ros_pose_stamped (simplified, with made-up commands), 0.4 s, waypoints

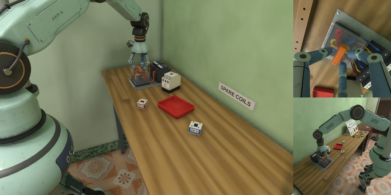R 382 513 93, -4 2 -100, 99 15 -4, 34, tips 0 -32 146, 18 11 145, -18 13 145. Base. Camera 269 -449 462, 12 85 -51, 98 -17 -5
pose: {position: {x: 0.3816, y: 0.5129, z: 0.0927}, orientation: {x: -0.652, y: -0.758, z: 0.008, w: 0.021}}
gripper: {position: 0.0343}
thumb: {thumb_x: 0.0000, thumb_y: -0.0324, thumb_z: 0.1461}
index: {index_x: 0.0181, index_y: 0.0115, index_z: 0.1448}
middle: {middle_x: -0.0176, middle_y: 0.0125, middle_z: 0.1452}
base: {forward: 0.0000, left: 0.0000, turn_left: 0.000}

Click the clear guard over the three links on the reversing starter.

pose: {position: {x: 0.3786, y: 0.5088, z: 0.1401}, orientation: {x: -0.652, y: -0.758, z: 0.008, w: 0.021}}
gripper: {position: 0.0718}
thumb: {thumb_x: 0.0000, thumb_y: -0.0444, thumb_z: 0.1461}
index: {index_x: 0.0378, index_y: 0.0215, index_z: 0.1461}
middle: {middle_x: -0.0383, middle_y: 0.0222, middle_z: 0.1463}
base: {forward: -0.0001, left: 0.0000, turn_left: 0.000}
